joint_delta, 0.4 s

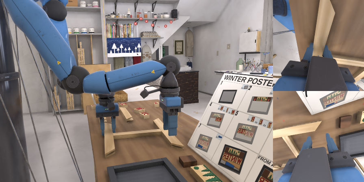R joints 3 24 79 0 -103 -9, 579 -241 77, 0 0 -100, 10 -100 0, 50. L joints -47 5 95 0 -100 142, 344 -67 17, 0 0 -100, 100 10 0, 36. Torso joints 716. Base. Camera 427 -964 339, 5 99 -16, 100 -6 -3

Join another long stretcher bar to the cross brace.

R500500501500500500500 L499500498500502501517 B500500500
